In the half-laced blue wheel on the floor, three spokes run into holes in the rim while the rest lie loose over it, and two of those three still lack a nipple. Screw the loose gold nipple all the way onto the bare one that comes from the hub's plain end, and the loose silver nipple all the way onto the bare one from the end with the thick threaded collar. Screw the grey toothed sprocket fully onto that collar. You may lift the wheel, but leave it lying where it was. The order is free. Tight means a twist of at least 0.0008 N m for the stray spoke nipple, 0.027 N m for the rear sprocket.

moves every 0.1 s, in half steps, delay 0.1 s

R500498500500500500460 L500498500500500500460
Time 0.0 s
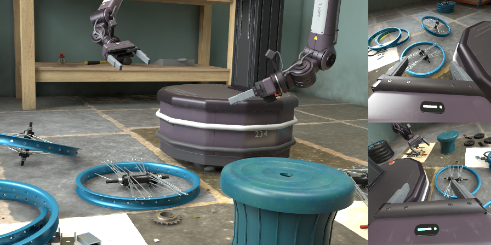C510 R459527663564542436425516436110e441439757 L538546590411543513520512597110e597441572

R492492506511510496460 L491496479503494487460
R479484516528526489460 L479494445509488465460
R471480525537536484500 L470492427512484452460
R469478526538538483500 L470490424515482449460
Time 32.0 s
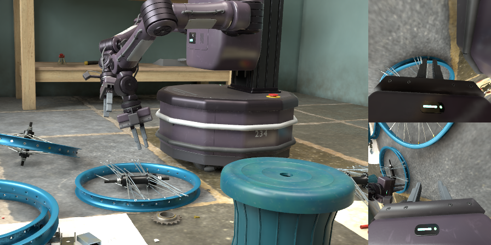C510 R431576686506584446469553579043e459490786 L470595634530595490595470505013e483487591

L505468441492470512500
L506466431492466512500
L510470433492466512500
L513474432491466513500
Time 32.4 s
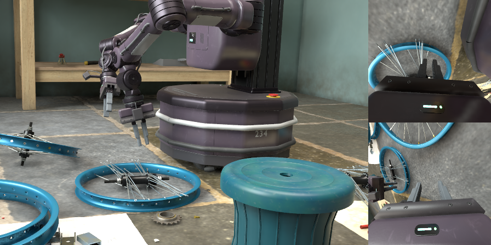C510 R431576686506584446469553579043e459490786 L471589622524597491594479526020e489483581

L516482432492466512500
L520490430492466512500
L524496429494466513500
L527498428495466512500
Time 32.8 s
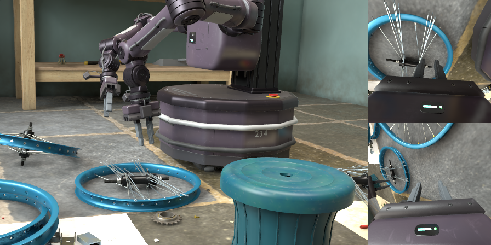C510 R431576686506584446469553579043e459490786 L475586607517598491585490551023e501479567

L529500430495466512500
L527500431497466513500e574494460
L527500431498466511500
L527498431498466511500
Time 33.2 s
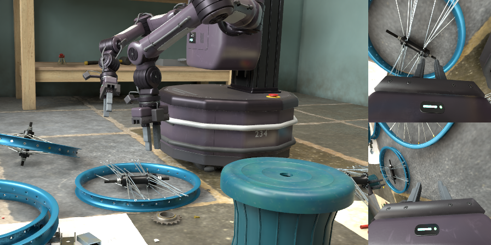C510 R431576686506584446469553579043e459489786 L481586592510599492569499572023e518478556

L529500430498466511500
L526500430500466513500e593518477
L527500431498466511500e592520484
L529498430497466513500
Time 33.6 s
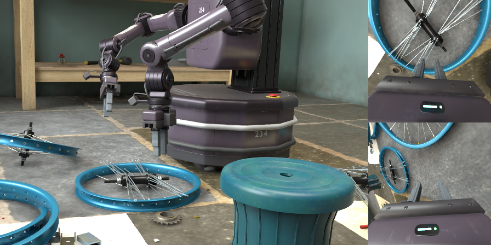C510 R431576686506584446469553579043e459489786 L487586576503600493548505588023e538480550

L527498428497466513500
L526498430500466513500
L526500430501466511500
L530504431502466513500
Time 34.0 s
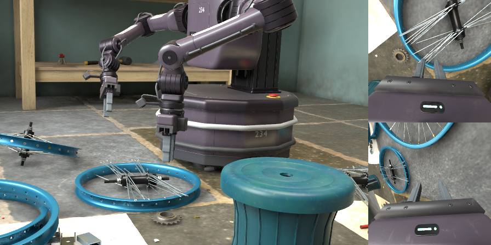C510 R431576686506584446469553579043e459489786 L493586560496600492522509597023e558482549

L533510434502466513500
L533514436504464511500
L535518441505466512500
L538520440505466512500
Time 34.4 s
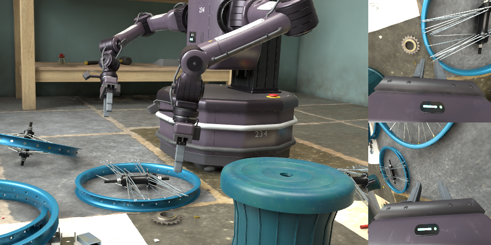C510 R431576686506584446469553579043e459489786 L501589546489599493495507600023e572484552

L537520442504468511500
L530522449502472510500
L525526458503476508500
L520530467502482507500
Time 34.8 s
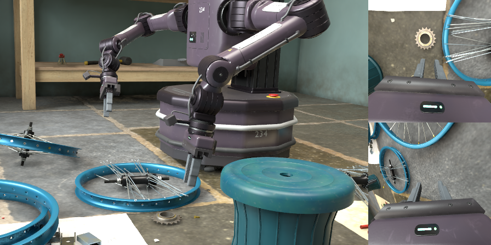C510 R431576686506584446469553579043e459489786 L508594533483598492471502596023e580485555

L514534478500488506500
L508538488500494503500
L504540495
L500536500500498500500
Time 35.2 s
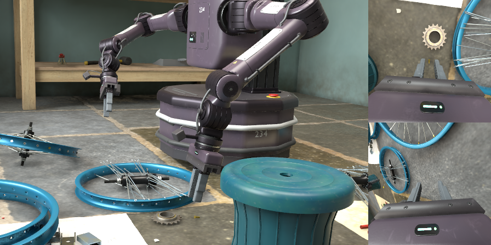C510 R431576686506584446469553579043e459489786 L511602529480598492464500593023e578485555

L499532502
L498522499
L500512500
L500504500
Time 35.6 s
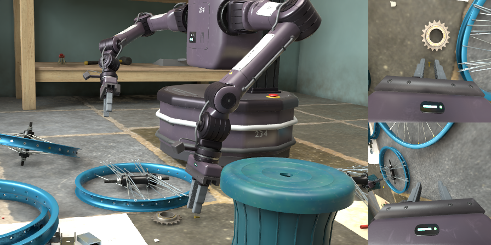C510 R431576686506584446469553579043e459489786 L511609529481598492463500593023e573486553

hold
hold
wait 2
L500506500
L499514502500498500500
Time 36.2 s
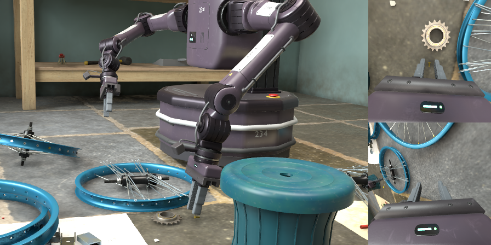C510 R431576686506584446469553579043e459489786 L510609529480598492463500593023e572486552

L499516502500496500500e489508498
L498512499e492512501
L500508500e494504498
L500506500e493502499
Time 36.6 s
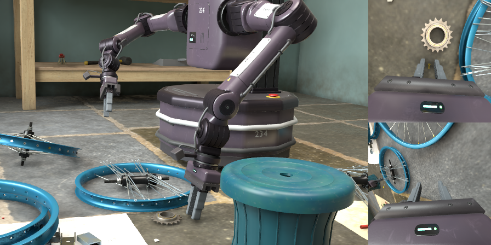C510 R431576686506584446469553579043e459489786 L510613529481598492461500592023e570488552

hold
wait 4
L502500501500500500493
L502498501
hold
